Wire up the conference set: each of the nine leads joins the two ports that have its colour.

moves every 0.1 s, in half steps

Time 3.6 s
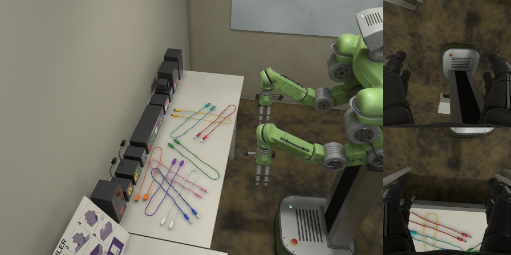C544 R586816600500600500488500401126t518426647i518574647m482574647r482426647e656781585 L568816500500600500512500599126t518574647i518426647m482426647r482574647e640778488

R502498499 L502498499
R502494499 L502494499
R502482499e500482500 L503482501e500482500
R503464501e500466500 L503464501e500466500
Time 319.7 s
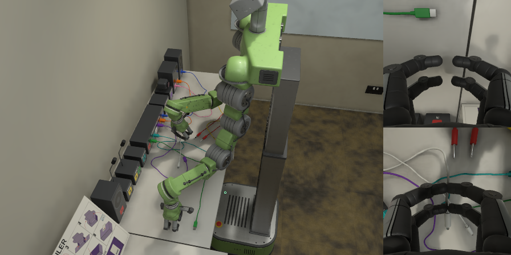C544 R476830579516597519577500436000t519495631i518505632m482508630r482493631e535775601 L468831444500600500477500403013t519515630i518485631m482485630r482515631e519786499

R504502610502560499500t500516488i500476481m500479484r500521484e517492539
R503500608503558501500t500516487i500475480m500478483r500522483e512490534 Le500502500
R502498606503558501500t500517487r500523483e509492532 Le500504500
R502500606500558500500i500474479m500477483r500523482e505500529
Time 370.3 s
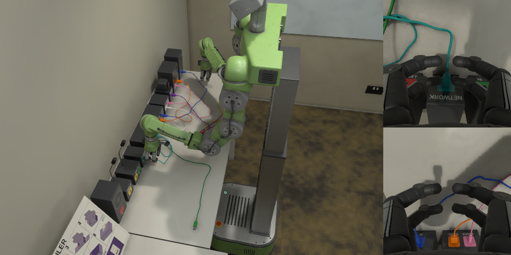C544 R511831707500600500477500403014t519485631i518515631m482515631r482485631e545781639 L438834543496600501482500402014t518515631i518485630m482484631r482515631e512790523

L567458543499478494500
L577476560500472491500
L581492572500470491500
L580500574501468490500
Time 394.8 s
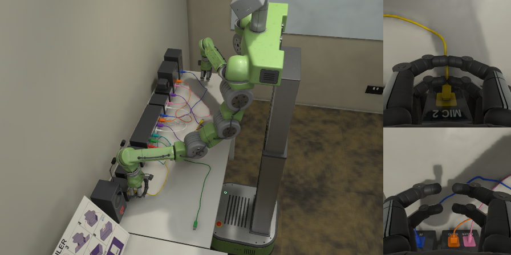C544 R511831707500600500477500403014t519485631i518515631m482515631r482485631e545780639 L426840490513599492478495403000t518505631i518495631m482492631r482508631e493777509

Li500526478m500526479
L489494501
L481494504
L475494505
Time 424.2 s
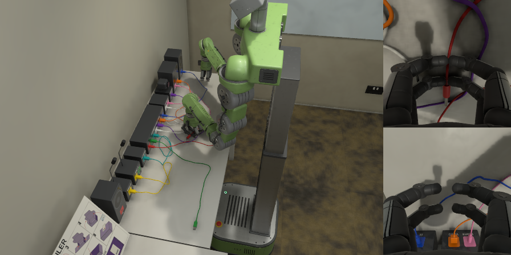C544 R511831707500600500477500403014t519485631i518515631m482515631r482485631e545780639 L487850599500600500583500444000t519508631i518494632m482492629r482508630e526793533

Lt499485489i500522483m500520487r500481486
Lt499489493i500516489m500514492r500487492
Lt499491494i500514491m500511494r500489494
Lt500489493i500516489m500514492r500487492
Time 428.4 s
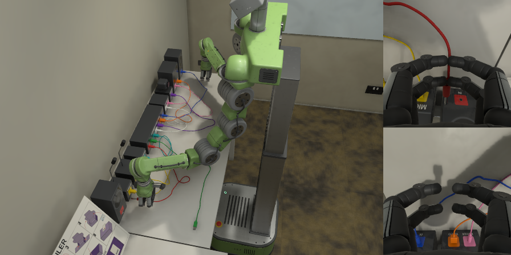C544 R511831707500600500477500403014t519485631i518515631m482515631r482485631e545781639 L437831473500600501487501401000t518507631i518494632m482493630r482508629e504782502

L453536428498516501500
L454544464497510502500
L464542493
L481526506
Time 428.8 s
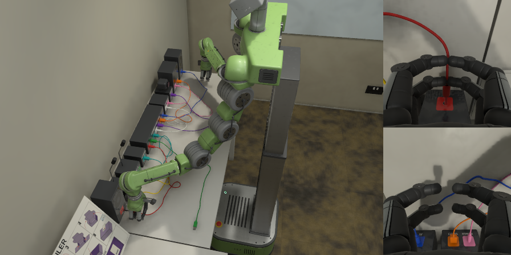C544 R511831707500600501477500403014t519485631i518515631m482515631r482485631e545781639 L426840461501600500477500403000t518507631i518494632m482493630r482508629e495779496

L496508505
Lt500484488i500525480m500521484r500479485
Lt500488491i500520485m500516489r500483489
Lt500491495i500515491m500511494r500489494
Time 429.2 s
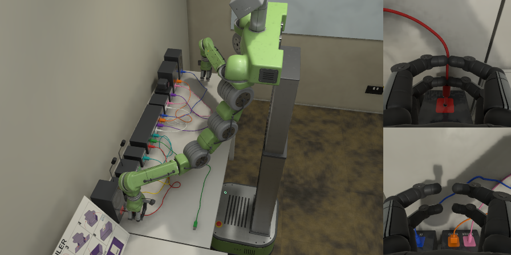C544 R511831707500600500477500403014t519485631i518515631m482515631r482485631e545781639 L426841461500600500477500403000t518507631i518494632m482493630r482508629e495779496

hold
Lt500491494
L501498502i500515490
L501498502r500488493
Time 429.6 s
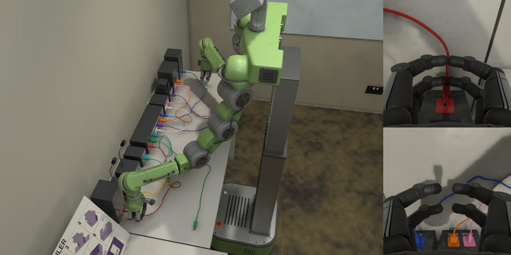C544 R511831707500600501477500403014t519485631i518515631m482515631r482485631e545781639 L425842461500600500477500403000t518508631i518494632m482492631r482508630e495779496

hold
hold
L504496500502500503500
L507494501503500505500
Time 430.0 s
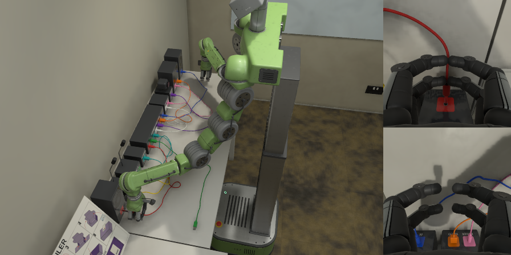C544 R511831707500600500477500403014t519485631i518515631m482515631r482485631e545781639 L426841462498600500478500403000t518508631i518494632m482492631r482508630e495779496

L503498501
L497502502501500502500
L490500503
L490500503
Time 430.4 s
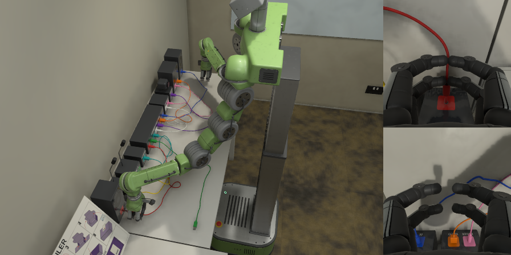C544 R511831707500600500477500403014t519485631i518515631m482515631r482485631e545781639 L424841462497600501477500403000t518508631i518494632m482492631r482508630e495779496

L489498501
L492498502
L497498502
L500498500
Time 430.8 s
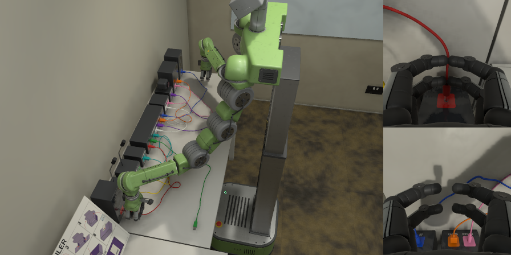C544 R511831707500600500477500403014t519485631i518515631m482515631r482485631e545781639 L423841463497600501478500403000t518508631i518494632m482492631r482508630e494778496

hold
hold
L494498501
L486496503
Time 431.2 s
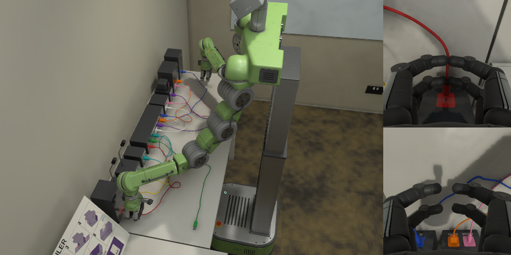C544 R511831707500600500477500403014t519485631i518515631m482515631r482485631e545781639 L422841463498600501478500403000t518508631i518494632m482492631r482508630e493778496

L481496504t500490493i500516489m500513491r500487492
L480498505t500488492i500519487m500516490r500485490
L486498503t500486490i500521484m500518487r500482488
Lt500485489i500523482m500520485r500480486
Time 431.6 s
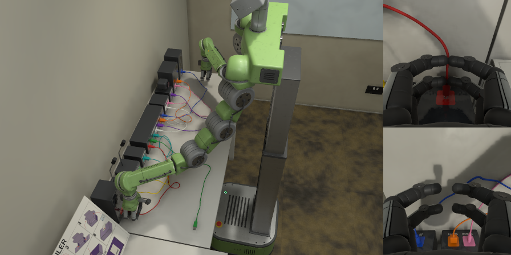C544 R511831707500600501477500403014t519485631i518515631m482515631r482485631e545781639 L420841463498600501478501403000t518508631i518494632m482492630r482508630e491777495

Lt500483487i500525479m500522483r500478483
Lt500482486i500527477m500524481r500476482
hold
L484494504
L478494505
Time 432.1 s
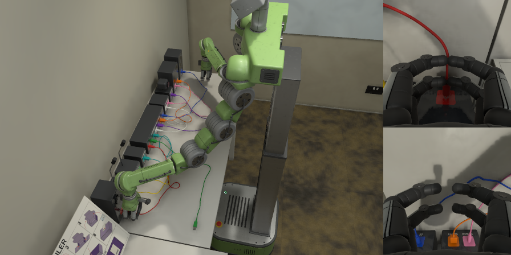C544 R511831707500600501477500403014t519485631i518515631m482515631r482485631e545781639 L420842463498600501478501402000t518507631i518493632m482492630r482508630e491776495

L473494506
L473496506
L480494505
Lm500524482
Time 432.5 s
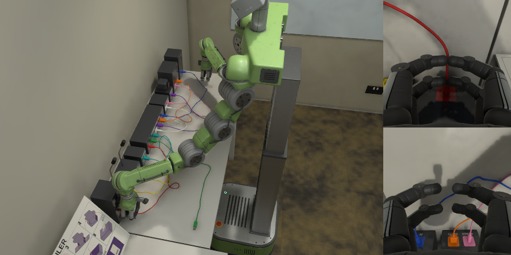C544 R511831707500600501477500403014t519485631i518515631m482515631r482485631e545781639 L417842464498600501478501402000t518507631i518493632m482492630r482508630e488775495

hold
hold
L480492505
L473492506
L473490506
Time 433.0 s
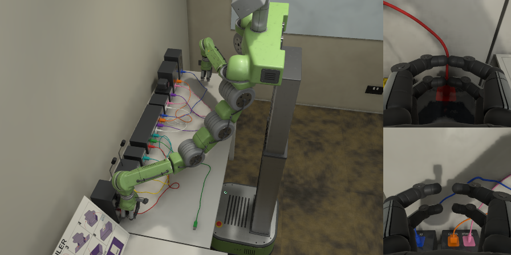C544 R511831707500600501477500403014t519485631i518515631m482515631r482485631e545781639 L417842464498600501478501402000t518507631i518493632m482492630r482508630e488775495

L475488505
L483490503
L489492501
L494494501
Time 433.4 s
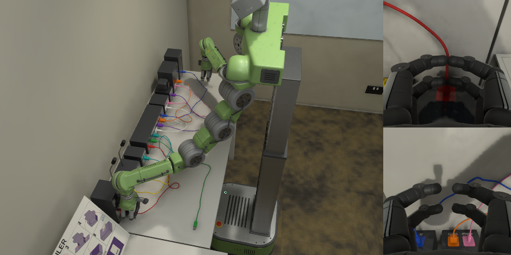C544 R511831707500600501477501403014t519485631i518515631m482515631r482485631e545781639 L417842464498600501478501402000t518507631i518493632m482492630r482508630e488775495

L498494501
hold
hold
hold
Li500527478
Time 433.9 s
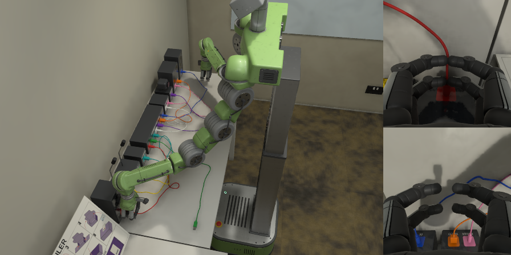C544 R511831707500600501477500403014t519485631i518515631m482515631r482485631e545781639 L417841464498600501478501403000t518507631i518493632m482492630r482508630e489776495

Lt500488490i500520484m500517487r500483487
Lt500499496i500505494m500504496r500496496
Lt500507499i500493498m500494500r500506500
Lt500508500i500491499m500493501r500508501
Lt500508501i500489500m500492501r500508501
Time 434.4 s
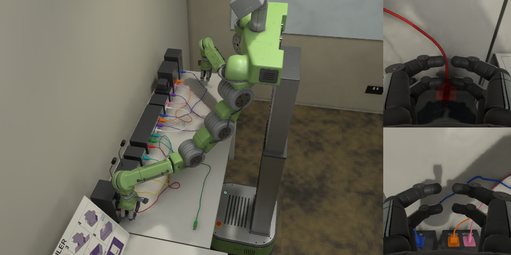C544 R511831707500600500477500403014t519485631i518515631m482515631r482485631e545781639 L417841464497600501477500403010t518514630i518488630m482488630r482512630e489775495

Lt500503500i500495500m500493501r500507501
L502500499i500498500m500498500r500502500
Lt500499500
Lm500502500r500498500
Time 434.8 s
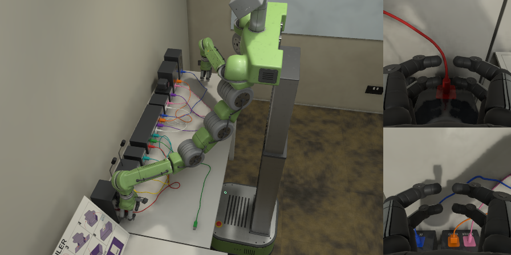C544 R511831707500600500477500403014t519485631i518515631m482515631r482485631e545781639 L417841464497600501477500403015t518515630i518484630m482484631r482516630e489775495

L504494500i500501500
L509476500
L519456496500496500500
L543450490500474500500
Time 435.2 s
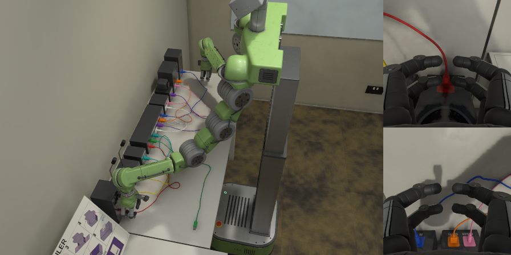C544 R511831707500600501477500403014t519485631i518515631m482515631r482485631e545781639 L419835463497600501481500402014t518515631i518485630m482485631r482515630e490776496

L569458484502448499500
L584474478501426497500
L588490476501416497500
L583500477501412497500
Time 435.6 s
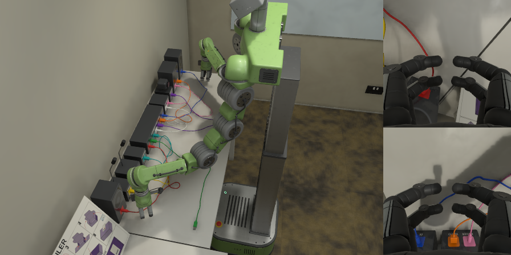C544 R511831707500600500477500403014t519485631i518515631m482515631r482485631e545781639 L437830458497600500535501406014t518515631i518485630m482485631r482515630e502781497

L579502477503412496500
L575500474503412496500
L577500473501412497500
L579504470501416497500
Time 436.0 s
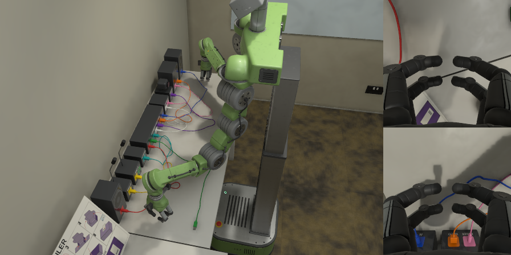C544 R511831707500600500477500403014t519485631i518515631m482515631r482485631e545781639 L453830453499600499585501447014t518515631i518485630m482485631r482515630e512785499

L579506470502424499500
L566504475502446499500
L548502480501470497500
L525502488501486497500
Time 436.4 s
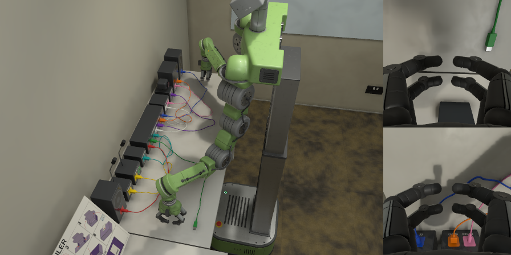C544 R511831707500600500477500403014t519485631i518515631m482515631r482485631e545781639 L465831448499600500598501479014t518515631i518485630m482485631r482515630e518787500

L509502495
hold
hold
L503498501
hold
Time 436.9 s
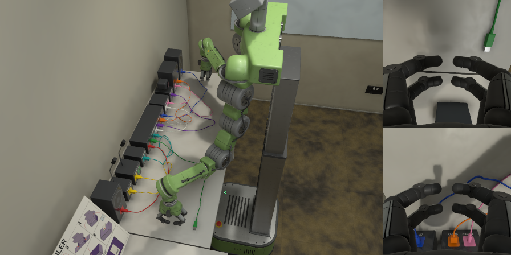C544 R511831707500600500477500403014t519485631i518515631m482515631r482485631e545781639 L466832447500600500598500481014t518515631i518485630m482485631r482515630e519787500

B498497500
B493486500
B486471500
B481459500
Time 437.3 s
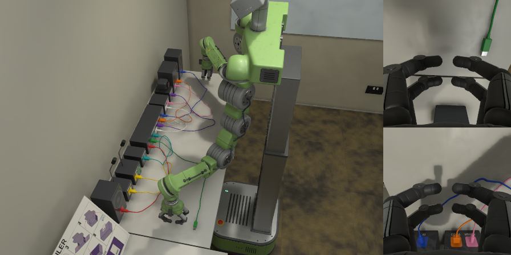C544 R514830711500600501477501403014t519485631i518515631m482515631r482485631e550781644 L469833451501600501598500481014t518515631i518485630m482485631r482515630e523787505

B478455500
B480458500
B484467500
B491481500
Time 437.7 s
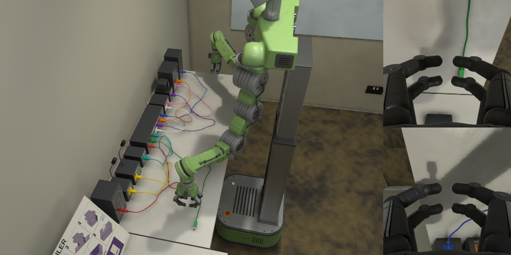C544 R529832730499600500477499403014t519485631i518515631m482515631r482485631e562781660 L484830470499600499598500481014t518515631i518485630m482485631r482515630e535787520

hold
hold
hold
hold
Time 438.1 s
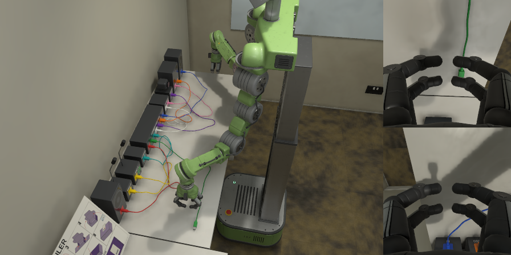C544 R527831727500600501477501403014t519485631i518515631m482515631r482485631e563781660 L483832467500600501598500481014t518515631i518485630m482485631r482515630e536787521

hold
hold
hold
hold
